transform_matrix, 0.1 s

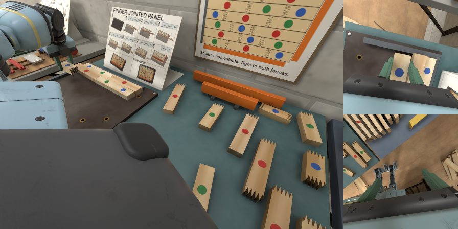R 305 -305 1158, 0 0 -100, 0 -100 0, 110. L 124 893 927, -13 29 -95, 93 37 -1, 39. Base. Head 57 44. Camera 180 69 1244, 39 61 -69, 84 -54 0
right matrix: 1.000 0.000 0.001 0.305 0.000 -1.000 0.001 -0.305 0.001 -0.001 -1.000 1.158; gripper: 0.110
left matrix: -0.347 0.929 -0.127 0.124 0.883 0.370 0.291 0.893 0.317 -0.011 -0.948 0.927; gripper: 0.039
base: 0.000 0.000 0.000
head: 0.998 0.765

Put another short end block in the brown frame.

right matrix: 1.000 0.000 0.001 0.305 0.000 -1.000 0.000 -0.306 0.001 0.000 -1.000 1.158
left matrix: -0.348 0.929 -0.128 0.121 0.882 0.370 0.292 0.895 0.319 -0.011 -0.948 0.927; gripper: 0.033
